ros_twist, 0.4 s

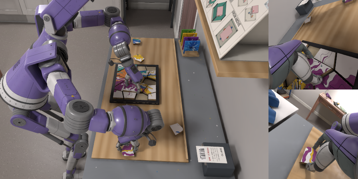R 344 -475 26, 0 0 -100, -96 27 0, 28, tips 15 17 125, 15 77 125, 6 43 68, -10 40 60. L 438 -114 45, -7 8 -99, -64 76 10, 39, tips 16 -10 124, 15 -84 125, 6 -45 62, -10 -43 55. Base. Camera 247 -1088 986, 14 71 -69, 98 -20 0

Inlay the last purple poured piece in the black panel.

right_twist: {linear: {x: 0.000, y: 0.000, z: 0.000}, angular: {x: 0.00, y: 0.00, z: 0.00}}
right_gripper: {position: 0.015}
right_thumb: {thumb_x: -0.001, thumb_y: -0.018, thumb_z: 0.001}
right_index: {index_x: -0.002, index_y: 0.016, index_z: 0.001}
right_middle: {middle_x: 0.000, middle_y: 0.003, middle_z: -0.003}
right_ring: {ring_x: 0.000, ring_y: 0.001, ring_z: -0.003}
left_twist: {linear: {x: 0.000, y: 0.001, z: 0.002}, angular: {x: 0.01, y: 0.00, z: -0.02}}
left_gripper: {position: 0.024}
left_thumb: {thumb_x: -0.002, thumb_y: -0.001, thumb_z: 0.000}
left_index: {index_x: 0.000, index_y: 0.000, index_z: 0.000}
left_middle: {middle_x: 0.000, middle_y: 0.000, middle_z: 0.000}
left_ring: {ring_x: 0.000, ring_y: 0.000, ring_z: 0.000}
cmd_vel: {linear: {x: 0.000, y: 0.000}, angular: {z: 0.000}}
